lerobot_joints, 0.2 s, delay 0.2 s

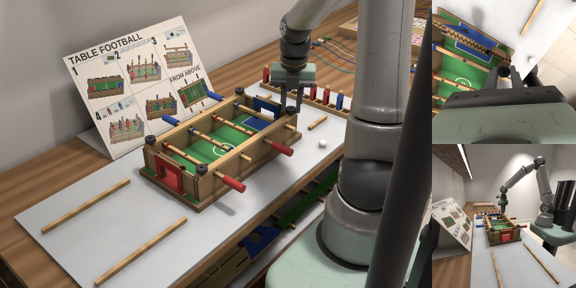R joints 61 14 28 121 -9 47 -150, 371 -241 119, 0 0 -100, -85 -53 0, 27. Torso joints 430. Base. Camera -189 637 715, 57 -59 -57, -74 -67 -4
{"j1.pos": 60.6, "j2.pos": 14.4, "j3.pos": 27.6, "j4.pos": 120.5, "j5.pos": -9.1, "j6.pos": 46.8, "j7.pos": -149.8, "grip.pos": 24, "t1.pos": 430.2, "forward.pos": 0.0, "left.pos": 0.0, "turn_left.pos": 0.0}

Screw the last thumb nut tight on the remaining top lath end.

{"j1.pos": 55.4, "j2.pos": 13.8, "j3.pos": 21.7, "j4.pos": 120.5, "j5.pos": -7.2, "j6.pos": 46.7, "j7.pos": -120.1, "grip.pos": 19, "t1.pos": 430.1, "forward.pos": 0.0, "left.pos": -0.1, "turn_left.pos": 0.0}
